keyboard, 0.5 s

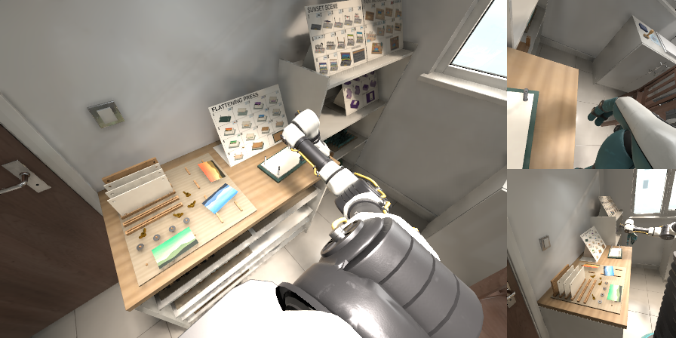R 244 581 597, -17 99 -3, 97 17 16, 72, tips 15 3 124, 24 90 126, 6 90 126, -10 40 66, -21 39 60. Base. Head -40 46. Camera 707, 0 72 69, 100 0 0

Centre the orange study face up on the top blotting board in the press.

> a3 w1 B 31 47 14.1
